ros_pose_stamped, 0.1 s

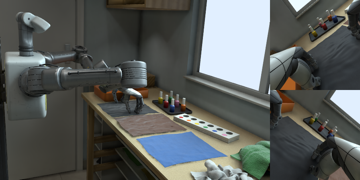R 578 -85 15, 2 0 -100, 100 1 2, 20, tips 16 35 133, 25 71 135, 6 71 135, -11 72 131. L 574 104 16, 2 0 -100, -100 -1 -2, 24, tips 15 -31 134, 25 -71 135, 6 -71 135, -11 -71 131. Base. Camera -28 -1441 517, 40 88 -25, 92 -40 5
right_pose: {position: {x: 0.5781, y: -0.0855, z: 0.0155}, orientation: {x: 0.702, y: 0.712, z: 0.008, w: 0.007}}
right_gripper: {position: 0.0195}
right_thumb: {thumb_x: 0.0161, thumb_y: 0.0350, thumb_z: 0.1330}
right_index: {index_x: 0.0245, index_y: 0.0706, index_z: 0.1352}
right_middle: {middle_x: 0.0064, middle_y: 0.0710, middle_z: 0.1349}
right_ring: {ring_x: -0.0110, ring_y: 0.0718, ring_z: 0.1313}
left_pose: {position: {x: 0.5744, y: 0.1038, z: 0.0165}, orientation: {x: -0.710, y: 0.704, z: -0.008, w: 0.008}}
left_gripper: {position: 0.0237}
left_thumb: {thumb_x: 0.0154, thumb_y: -0.0311, thumb_z: 0.1341}
left_index: {index_x: 0.0247, index_y: -0.0709, index_z: 0.1352}
left_middle: {middle_x: 0.0063, middle_y: -0.0711, middle_z: 0.1352}
left_ring: {ring_x: -0.0110, ring_y: -0.0714, ring_z: 0.1313}
base: {forward: 0.0000, left: 0.0000, turn_left: 0.000}

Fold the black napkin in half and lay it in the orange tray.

right_pose: {position: {x: 0.5777, y: -0.0859, z: 0.0146}, orientation: {x: 0.702, y: 0.712, z: 0.007, w: 0.006}}
right_gripper: {position: 0.0299}
right_thumb: {thumb_x: 0.0142, thumb_y: 0.0276, thumb_z: 0.1351}
right_index: {index_x: 0.0254, index_y: 0.0760, index_z: 0.1362}
right_middle: {middle_x: 0.0065, middle_y: 0.0710, middle_z: 0.1359}
right_ring: {ring_x: -0.0110, ring_y: 0.0708, ring_z: 0.1313}
left_pose: {position: {x: 0.5744, y: 0.1043, z: 0.0166}, orientation: {x: -0.710, y: 0.704, z: -0.008, w: 0.008}}
left_gripper: {position: 0.0255}
left_thumb: {thumb_x: 0.0149, thumb_y: -0.0294, thumb_z: 0.1345}
left_index: {index_x: 0.0251, index_y: -0.0707, index_z: 0.1348}
left_middle: {middle_x: 0.0063, middle_y: -0.0715, middle_z: 0.1357}
left_ring: {ring_x: -0.0110, ring_y: -0.0708, ring_z: 0.1313}
base: {forward: -0.0001, left: 0.0001, turn_left: 0.000}
